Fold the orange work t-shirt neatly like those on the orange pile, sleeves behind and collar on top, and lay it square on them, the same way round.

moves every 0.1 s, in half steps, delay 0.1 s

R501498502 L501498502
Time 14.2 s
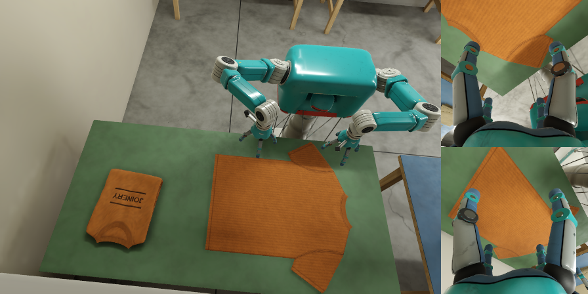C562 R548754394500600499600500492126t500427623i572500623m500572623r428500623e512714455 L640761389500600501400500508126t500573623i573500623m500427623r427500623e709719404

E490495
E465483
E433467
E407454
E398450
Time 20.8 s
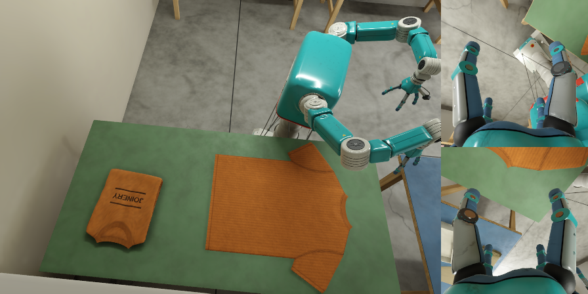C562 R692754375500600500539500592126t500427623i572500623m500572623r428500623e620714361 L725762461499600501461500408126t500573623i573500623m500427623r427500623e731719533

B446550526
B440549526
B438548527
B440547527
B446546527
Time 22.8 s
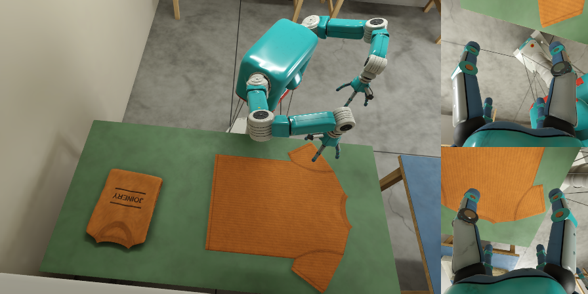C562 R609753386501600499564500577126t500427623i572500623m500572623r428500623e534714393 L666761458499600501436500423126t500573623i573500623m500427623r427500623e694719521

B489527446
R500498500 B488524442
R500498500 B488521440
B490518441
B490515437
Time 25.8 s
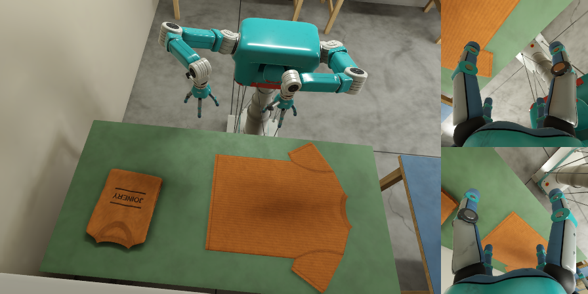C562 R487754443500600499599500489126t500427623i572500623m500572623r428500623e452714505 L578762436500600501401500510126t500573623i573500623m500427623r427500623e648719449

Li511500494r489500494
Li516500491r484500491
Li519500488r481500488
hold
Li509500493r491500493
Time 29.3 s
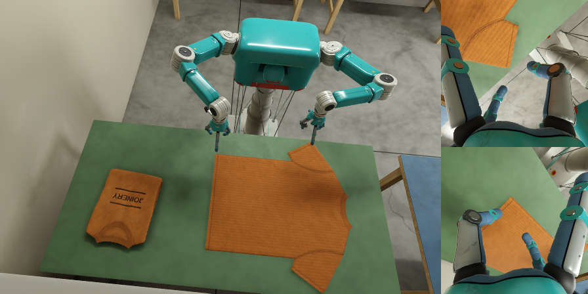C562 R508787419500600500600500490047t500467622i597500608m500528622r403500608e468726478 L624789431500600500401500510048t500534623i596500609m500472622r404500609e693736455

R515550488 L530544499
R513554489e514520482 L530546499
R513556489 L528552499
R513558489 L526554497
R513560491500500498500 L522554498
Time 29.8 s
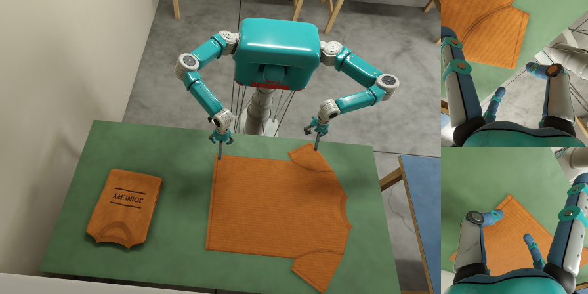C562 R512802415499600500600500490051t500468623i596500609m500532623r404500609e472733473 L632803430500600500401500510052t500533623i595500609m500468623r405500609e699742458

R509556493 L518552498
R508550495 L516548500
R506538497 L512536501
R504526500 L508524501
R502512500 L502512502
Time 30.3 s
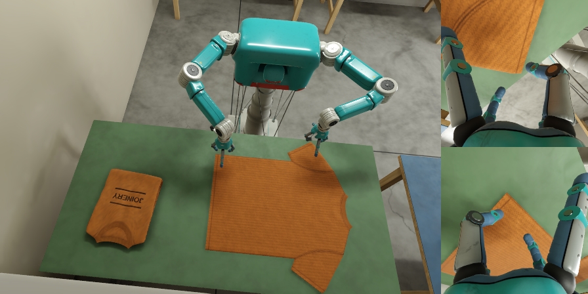C562 R514816413500600500600500490051t500468623i596500609m500532623r404500609e474740470 L636816429500600500401500510052t500533623i595500609m500468623r405500609e701747459

hold
hold
hold
hold
hold
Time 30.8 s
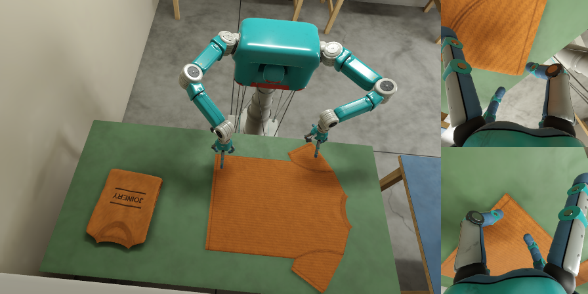C562 R514817413500600500600500490051t500468623i596500609m500532623r404500609e474741469 L636817429500600500401500510052t500533623i595500609m500468623r405500609e701748459

R500494504 L500494502
hold
R500494502
hold
hold
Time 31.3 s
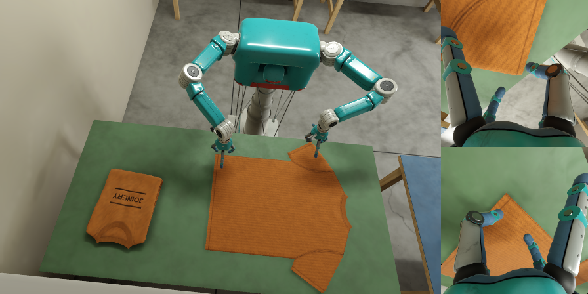C562 R514816413500600500600500490051t500468623i596500609m500532623r404500609e474740470 L636816430500600500401500510052t500533623i595500609m500468623r405500609e701747459

R502502502 L498502502
R502510502 L498508504
R502518502 L498516504
R502520500 L496522504
R504524500 L496526502
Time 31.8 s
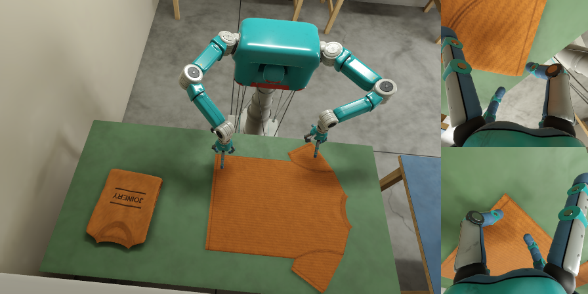C562 R514819413500600500600500490051t500468623i596500609m500532623r404500609e475743469 L636819430500600500401500510052t500533623i595500609m500468623r405500609e700750459

R504528502 L498526502
R504530502 L498528502
R502528502 L498528502
R500526502 L498526502
R500522502 L500524502
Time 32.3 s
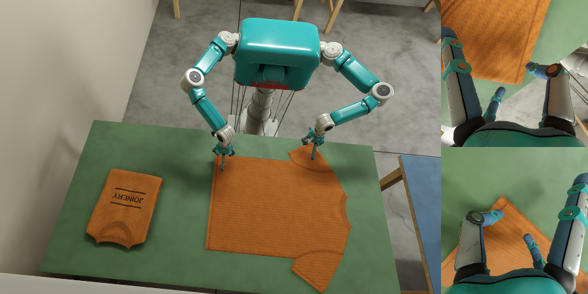C562 R515828413500600500600500490051t500468623i596500609m500532623r404500609e476747468 L635828430500600500401500510052t500533623i595500609m500468623r405500609e699754458

R500516502 L500518502
R500510502 L500510502
R500504502 L500504502
hold
R500498500
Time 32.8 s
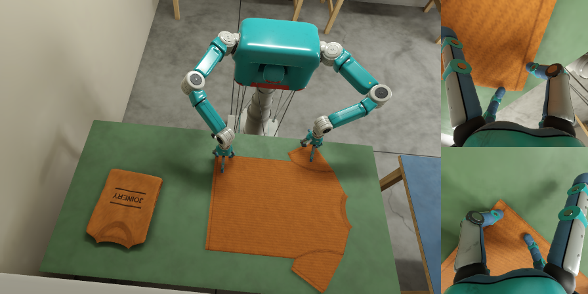C562 R515832413500600500600500491051t500468623i596500609m500532623r404500609e477749467 L635832430500600500401500510052t500533623i595500609m500468623r405500609e699756458

hold
R500498502 L500498502
R500500502 L500502502
R500504502 L500504502
hold
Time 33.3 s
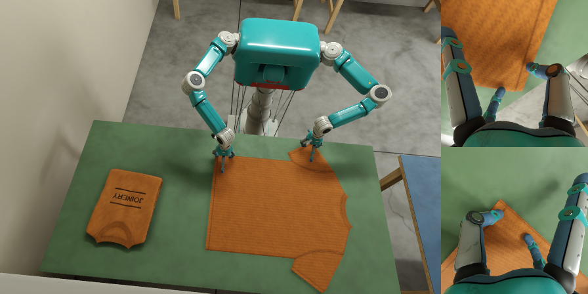C562 R515832413500600500600500490051t500468623i596500609m500532623r404500609e477750467 L635832430500600500401500510052t500533623i595500609m500468623r405500609e699757458

hold
hold
R500500502 L500500502
R500502502 L500504500
R500502502t500499500
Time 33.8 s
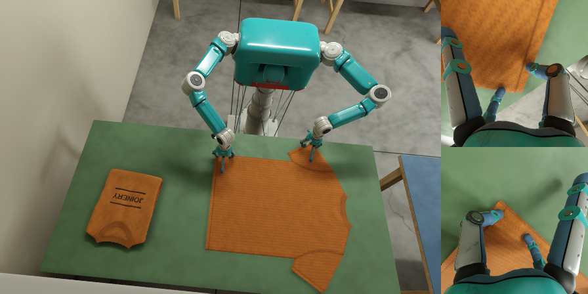C562 R515833413500600500600500490051t500468623i596500609m500532623r404500609e477750467 L635833430500600500401500510052t500533623i595500609m500468623r405500609e698757458

hold
hold
L500500502
Rm500501500 L500502502
hold
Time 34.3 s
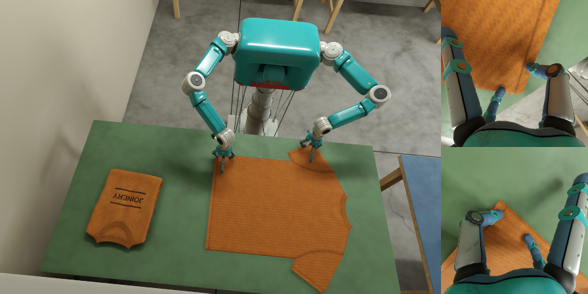C562 R515833413500600500600500490051t500467623i596500609m500532623r404500609e477750467 L635834430500600500401500510052t500533623i595500609m500468623r405500609e698757458

hold
R502500502t500505500m500496500 Lt500496500m500504500
R504500502
R506500501 Lt500496500m500504500
R508500501t500505500m500496500 Lt500496500m500504500
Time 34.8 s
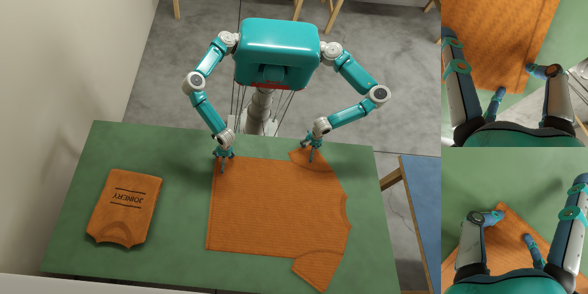C562 R516833413500600500600500490045t500471623i596500609m500530623r404500609e478750467 L635834430500600500401500510047t500530623i595500609m500470623r405500609e698757458

R508500501t500504500m500496500 Lt500496500m500504500
R506500501t500504500m500496500 Lt500496500m500504500
R506500501t500504500m500496500 Lt500496500m500504500
R508500501t500504500m500496500 Lt500496500m500504500
R508500501t500504500m500496500 Lt500496500m500504500
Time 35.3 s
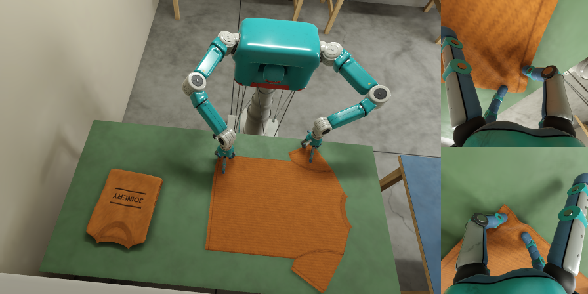C562 R517833413500600500600500491034t500477623i596500609m500524623r404500609e479750466 L635834430500600500401500510037t500524623i595500609m500475623r405500609e698757458

R506500501t500504500m500496500 Lt500496500m500504500
R506500501t500504501m500496501 Lt500496500m500504500
R506500501t500504501 Lt500496500m500504500
R506500501t500504500m500496500 Lt500496500m500504500
R508502503t500505500m500495500 Lt500496500m500504500
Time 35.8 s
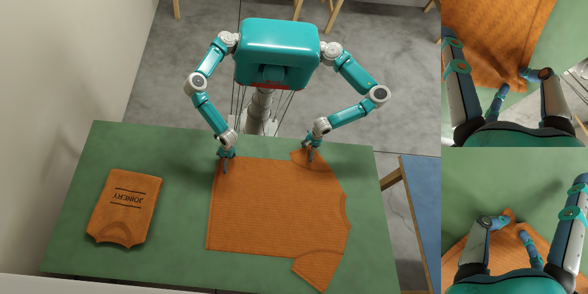C562 R519833412500600500600500490023t500482623i596500609m500519623r404500609e479750466 L635834430500600500401500510026t500519623i595500609m500479623r405500609e698757458

R508502503t500505500m500495500 Lt500496500m500504500
R508500501t500505500m500495500 Lt500496500m500504500
R506500501t500505500m500495500 Lt500496500m500505500
R506502501t500505500m500495500 Lt500496500
Rt500505500m500495500 Lt500496500m500505500
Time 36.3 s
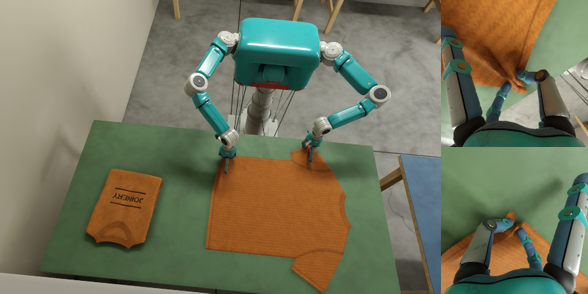C562 R520833412500600500600500490009t500490623i596500609m500513623r404500609e480750465 L635834430500600500401500510016t500513623i595500609m500485623r405500609e698757458

Rt500505500m500495500 Lt500496500m500505500
Rm500494500 Lt500495500m500505500
Rt500500499m500493499 Lt500495500m500505500
Rt500502499m500495499 Lt500495500m500506500
R500504504t500516491i499500501m500479487r501500501 Lt500495500m500506500
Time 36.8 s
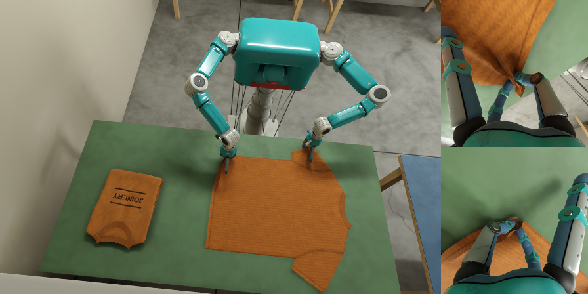C562 R521832412500600499600500491004t500491624i596500609m500509625r404500609e481750465 L635834430500600500401500510005t500508624i595500609m500490624r405500609e698757458

Rt500528481i497500503m500466470r503500503 L500502502t500494499m500507499
Rt500534471i494500505m500459454r506500505 Lt500491495i501500499m500513493r499500499
Ri493500505r507500505 Lt500478485i499500501m500531477r502500501
Ri494500504r506500504 Lt500468473i496500503m500542458r504500503
Ri495500504r505500504 Lt500466469i494500505m500543452r506500505
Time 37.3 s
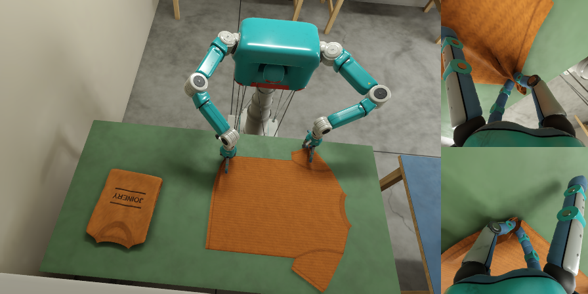C562 R520832412500600499600500490001t500494623i590500614m500508624r410500614e480750465 L635833430500600500401500510002t500507624i595500610m500492624r407500611e698757458

Ri494500504r506500504 Li494500505m500543453r505500504
Lt500467470i495500504r503500502
Li495500504r503500502
Ri496500502r504500502
Ri496500502r504500502 Li497500502r503500502
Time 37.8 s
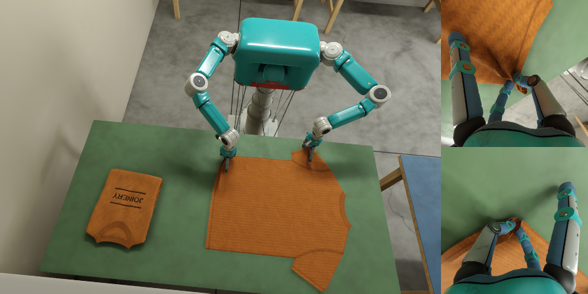C562 R521833412500600499600500490001t500494623i583500618m500508624r417500618e480750465 L635834430500600500401500510001t500506624i587500616m500492624r414500617e698757458

Ri496500502r504500502
Ri496500502r504500502
Ri496500502r504500502 Li499500501
hold
Ri497500501
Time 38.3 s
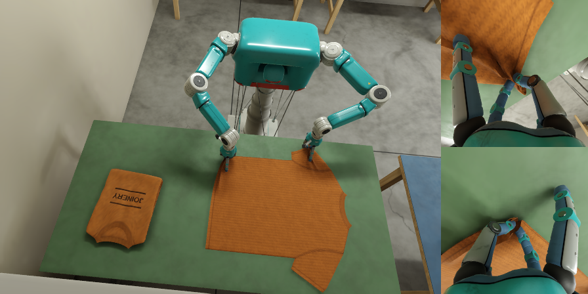C562 R521833412500600499600500490000t500494623i577500621m500508624r423500621e480750465 L635834430500600500401500510001t500506624i585500618m500492624r417500619e698757458

hold
Rr501500500
Li501500499
hold
hold
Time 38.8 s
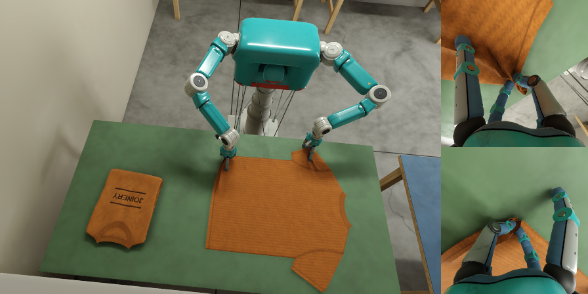C562 R521833412500600499600500490000t500494623i575500622m500508624r425500622e480750465 L635834430500600500401500510001t500506624i583500619m500492624r417500619e698757458

hold
hold
hold
hold
hold
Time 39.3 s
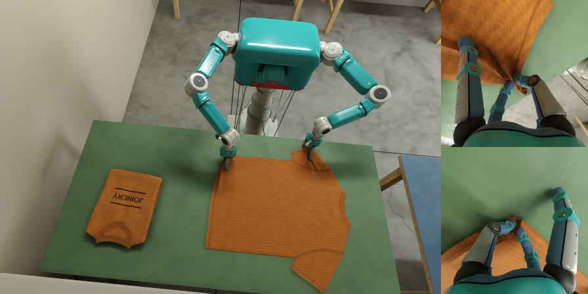C562 R521833412500600499600500490000t500494623i575500622m500508624r425500622e480750465 L635834430500600500401500510001t500506624i581500620m500492624r417500619e698757458

hold
hold
R502498504 L500496502
R500492504 L500488504
R501484506 L501480506
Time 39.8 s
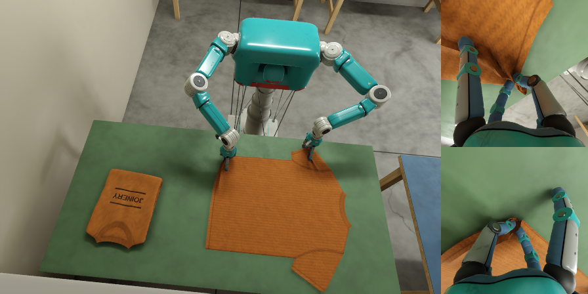C562 R521832412500600500600500491001t500494623i575500622m500508624r425500622e480750466 L635833430500600500401500510001t500506624i581500620m500492624r417500619e698757458

R501478510 L501474508
R501480512 L501478512502500500500
R501486514 L502484516504500500500
R502490520 L502488520504500500500e506488503
R501492526 L503490526504500500500e502488502
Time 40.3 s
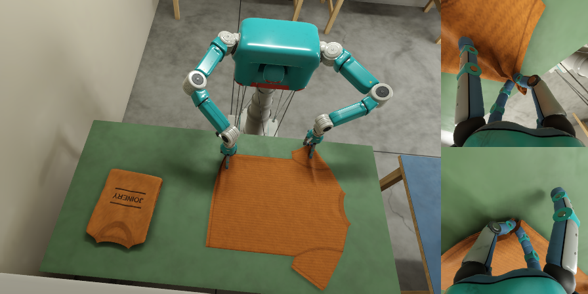C562 R521829415500600500600500491001t500494623i575500622m500508624r425500622e478747467 L635829433500600502401500510001t500506624i581500620m500492624r417500619e700754458

R502492534 L503492532504500500500
R502494538 L504494536504500500500
R504496538 L504494538506500499500
R502496536 L504496536
R501496530 L503498530504500500500
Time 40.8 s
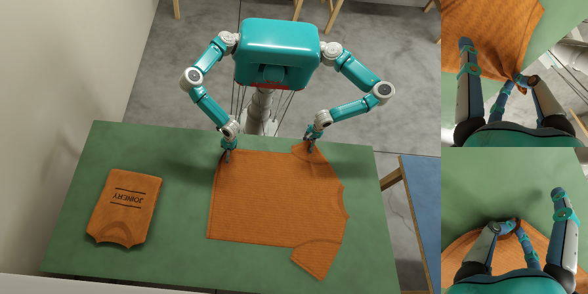C562 R522828423500600500600500490001t500494623i575500622m500508624r425500622e473744470 L636827441501600506401500510001t500506624i581500620m500492624r417500619e702753460

R500496524 L502498524
R501496514 L501496514
hold
L500498502
hold
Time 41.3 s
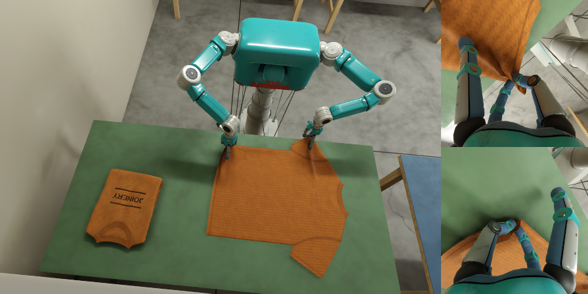C562 R522828427500600500600500490001t500494623i575500622m500508624r425500622e472744471 L637827445501600507401500510001t500506624i581500620m500492624r417500619e703753461

hold
hold
R500498502
hold
hold
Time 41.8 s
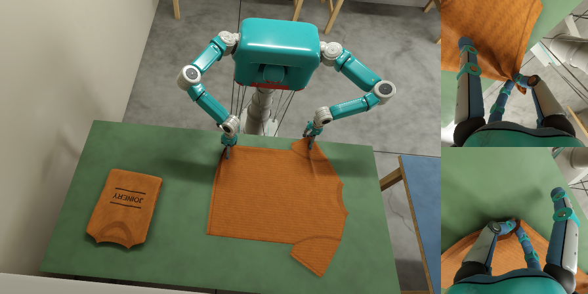C562 R522828427500600500600500490001t500494623i575500622m500508624r425500622e472744471 L637827445501600507401500510001t500506624i581500620m500492624r417500619e703753461

hold
hold
hold
hold
R501496510 L501496510502500500500
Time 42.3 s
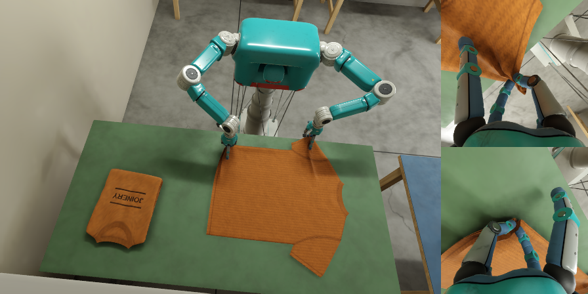C562 R522828427500600500600500491001t500494623i575500622m500508624r425500622e472744471 L637827445501600507401500510001t500506624i581500620m500492624r417500619e703753461

R502496518 L500496518
R501496528502500500500e496490504 L503498528504500500500e502500504
R502496536 L504498536508500499500
R504496542502500500500 L504496542510500499500
R503498550504500502500 L505496548510500499500
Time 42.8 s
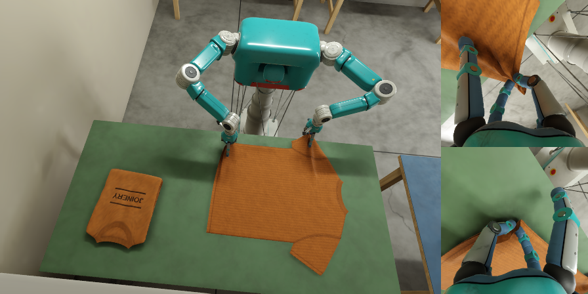C562 R522828433501600500600499490001t500494623i575500622m500508624r425500622e470741472 L637827451501599512401500510001t500506624i581500620m500492624r417500619e704753462

R503496552 L505496548510500499500
R503496550504500500500 L505498546510500499500
R503496546 L503498546510500499500
R503498546504500500500 L503496546510500499500
R505496548 L505496546510500499500
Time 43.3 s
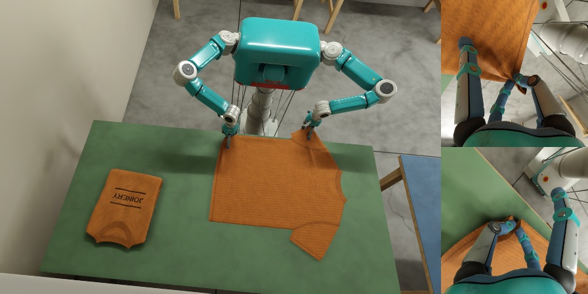C562 R523828446500600503600500490000t500494623i575500622m500508624r425500622e467740475 L638827464502598521401500510001t500506624i581500620m500492624r417500619e706754463

R505496548504500500500 L505496548510500501500
R503496546 L503496546510500501500
R503498546504500500500 L503496544510500499500
R505498546 L505498544510500499500
R505496544504500500500e474550517 L505498544510500499500e506504503
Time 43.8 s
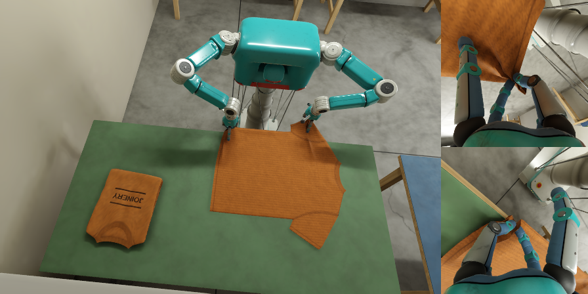C562 R525828458501600507600500491000t500494623i575500622m500508624r425500622e464740477 L639827476502595530401499510001t500506624i581500620m500492624r417500619e707755465

R506496538e459612532 L504498538508500499500
R501498532e462638542 L501496532506500499500
R499496526e474622543 L501496528506500499500
R502496524e491590531 L502498524506500499500
R502498518e500560520 L502498518504500500500
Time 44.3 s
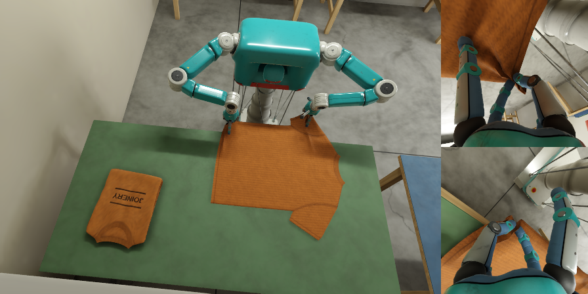C562 R525827467501600508600500490000t500494623i575500622m500508624r425500622e457769487 L640826485503593536400499510001t500506624i581500620m500492624r417500619e708756465

Re503530510 L501498510
hold
R500496502
hold
hold
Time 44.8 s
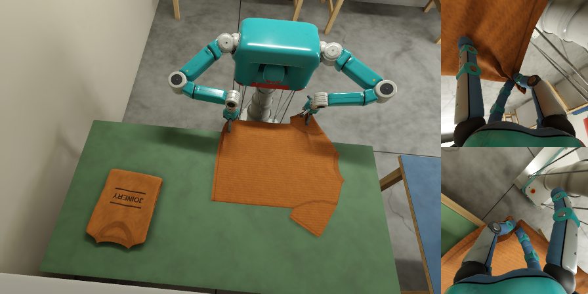C562 R525827469501600508600500490000t500494623i575500622m500508624r425500622e456772488 L640826487503593537400499510001t500506624i582500620m500492624r417500619e708756465

hold
hold
hold
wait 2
R500494500502500500500 L500488500
R500490498 L500478496
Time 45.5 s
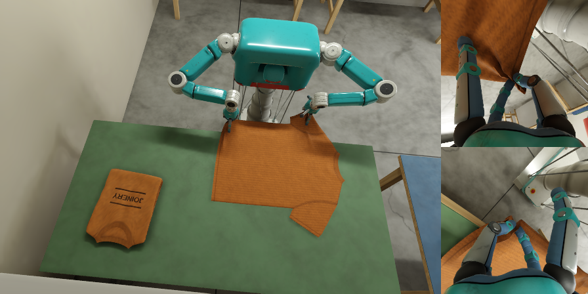C562 R525827469501600508600500490000t500494623i575500622m500508624r425500622e456772488 L640826487503593537400499510001t500506624i582500620m500492624r417500619e708756465

R500486496502500500500 L499470492
R500484496502500500500 L499462490
R499482494504500500500 L499456486
R499480492504500500500 L498454482
R499480492506500499500 L498454478
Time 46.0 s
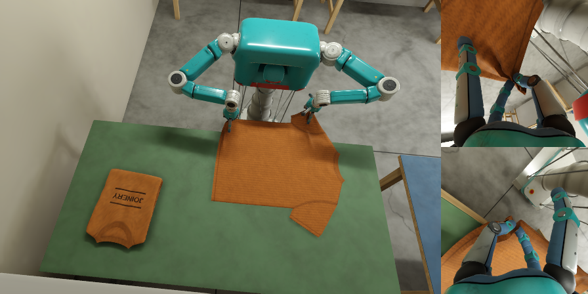C562 R525824467501599511600500490000t500494623i575500622m500508624r425500622e457770487 L640817483503593537400499510001t500506624i582500619m500492624r417500619e708749466

R499480490 L498456478
R499480488504500500500 L498458476e498470500
R499480488506500499500 L497458472
R499482486506500499500 L497458468
R499482486506500499500 L496460466
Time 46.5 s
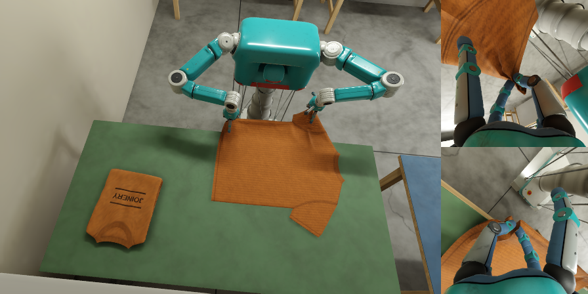C562 R525819464502599516600500490000t500494623i575500622m500508624r425500622e458767485 L639806476503593537400499510001t500506624i582500619m500492624r417500619e708742466

R498482484506500499500 L496462462
R498482482506500501500 L496464462
R498484482506500501500 L496468460
R500486482506500499500 L498472460
R498488482506500499500 L496476458
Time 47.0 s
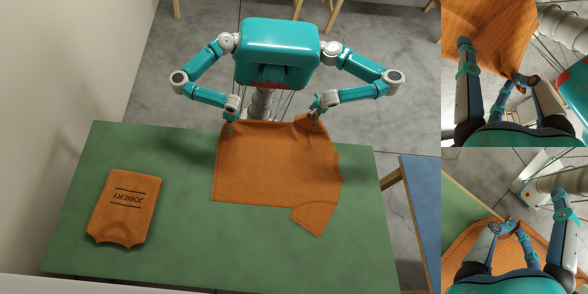C562 R524815459502597522600501490000t500494623i575500622m500508624r425500622e460766482 L638797465503593537400499510001t500506624i582500619m500492624r417500619e705739464

R498490482506500499500 L496480458
R498490482506500499500 L496482458
R498490480506500499500 L495482456
R498492480506500499500 L497482452
R498492480506500499500e511488487 L497484452e478492486
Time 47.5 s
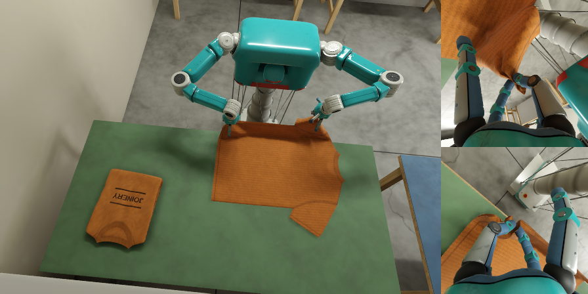C562 R524813454503596528600500490000t500494623i575500622m500508624r425500622e463765479 L637792453503593538400499510001t500506624i582500619m500492624r417500619e701738461

R498492480506500499500e509482487 L495486452
R498494478504500500500e511484487 L495488452
R500496478504500500500e513486487 L495490452
R500496478504500500500e511486489 L497494452
R498496480504500500500e515486486 L497498452
